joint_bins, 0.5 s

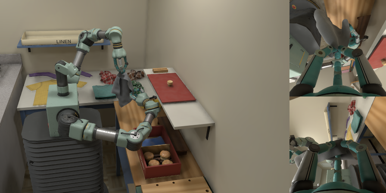R joints 80 24 -73 86 -39 58 -58, 476 110 244, -31 95 -4, -47 -18 -87, 18, tips 0 -16 147, 15 9 147, -15 8 147. L joints 155 33 -115 93 -69 106 42, 395 133 400, 14 -24 -96, 93 37 4, 1, tips 0 9 147, 7 -5 148, -8 -4 148. Torso joints 209. Base. Camera 127 -1540 1156, 22 85 -49, 97 -22 4

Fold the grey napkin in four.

127 130 128 134 128 124 130 0 128 134 128 123 125 128 133 125 128 128 128 128 128 128 128 128 50 128 128 128 128 128 128 128 128 128 128 128 128 128
